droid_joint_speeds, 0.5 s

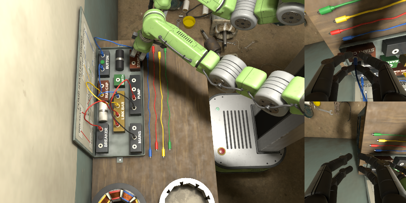R joints 19 -14 55 80 135 135 19, 505 -317 137, 26 1 -96, -7 100 0, 13, tips 18 -14 147, 18 14 147, -18 15 147, -18 -14 147. L joints -40 35 18 45 143 98 85, 581 -183 76, 29 -9 -95, 26 97 -1, 12, tips 18 14 147, 18 -14 147, -18 -7 145, -18 10 146. Torso joints 755. Base. Camera 513 462 1274, 1 -33 -94, -100 2 -2

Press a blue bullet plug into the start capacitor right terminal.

[0.00, 0.01, 0.00, -0.01, 0.00, 0.00, 0.00, 0.90, 0.000, 0.000, 0.000, 0.000, 0.000, 0.000, 0.000, 0.000, 0.000, 0.000, 0.000, 0.000, 0.00, 0.01, -0.03, -0.02, 0.02, -0.05, 0.02, 0.90, 0.000, 0.000, 0.000, 0.000, 0.000, 0.000, 0.000, 0.000, 0.000, 0.000, 0.000, 0.000, -0.001, 0.000, 0.000, 0.000]
